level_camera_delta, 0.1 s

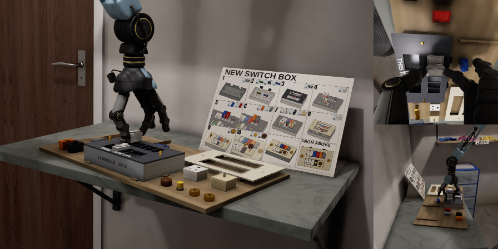R -134 272 1225, 2 100 3, 67 -4 75, 40, tips 0 -33 175, 30 95 176, 0 30 177, -30 95 176. Camera 374, 1 20 98, 100 -4 0

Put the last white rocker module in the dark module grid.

R500504499500499501485t500511497i500500500m500483495r500500500
